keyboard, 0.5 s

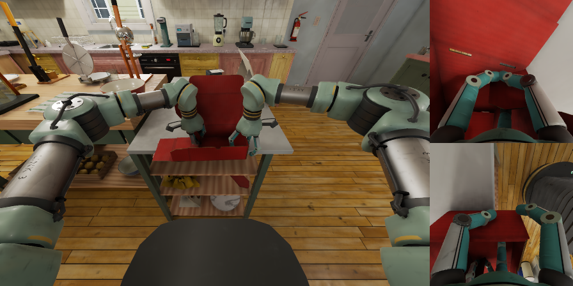R 125 411 428, 0 100 0, -47 0 -88, 50, tips 0 -19 145, 32 19 146, -37 22 146. L -82 430 491, 9 99 11, -80 0 60, 1, tips 0 2 144, 2 -7 144, -14 7 144. Base. Head 0 42. Camera 1286, 0 67 74, 100 0 0

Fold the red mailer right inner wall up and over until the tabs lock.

R> d1 f2 w2 x26 thumb 0 9 -2 index -9 -6 -3 middle 9 -5 -2 L> z35
